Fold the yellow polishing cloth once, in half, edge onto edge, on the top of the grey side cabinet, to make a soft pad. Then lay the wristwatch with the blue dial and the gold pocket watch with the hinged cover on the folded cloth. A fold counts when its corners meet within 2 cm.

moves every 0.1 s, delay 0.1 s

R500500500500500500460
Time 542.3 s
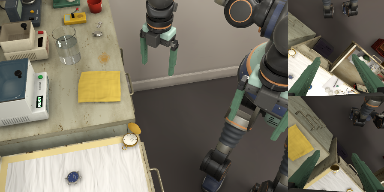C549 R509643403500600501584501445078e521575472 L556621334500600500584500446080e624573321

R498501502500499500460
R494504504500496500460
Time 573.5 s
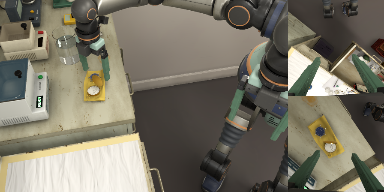C549 R460661416499600499585500447080e507621467 L556621334500600500584500446080e624573320

R516490503e503505504
R513492502e503503504
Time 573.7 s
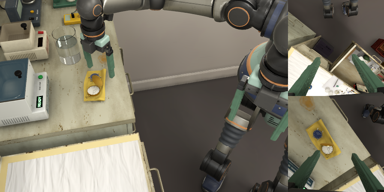C549 R464658417500600500585500447080e508622468 L556621334500600500584500446080e624574321

R508495501e502501503
hold
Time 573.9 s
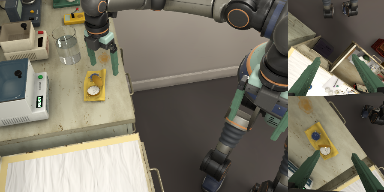C549 R467657417500600500585500447080e509623469 L556621334500600500584500446080e624574321

hold
hold
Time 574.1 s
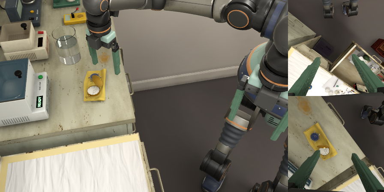C549 R467656417500600500585500447080e509623469 L556621334500600500584500446080e624574321

hold
hold
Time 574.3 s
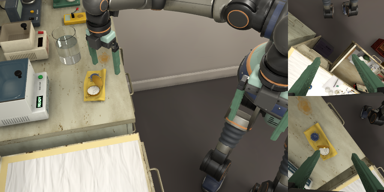C549 R467656417500600500585500447080e509623469 L556621334500600500584500446080e624574321

hold
hold
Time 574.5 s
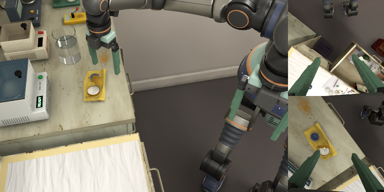C549 R467656417500600500585500447080e509623469 L556621334500600500584500446080e624574321

hold
hold
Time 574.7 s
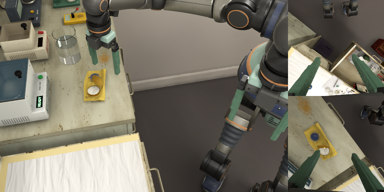C549 R467656417500600500585500447080e509623469 L556621334500600500584500446080e624574321

hold
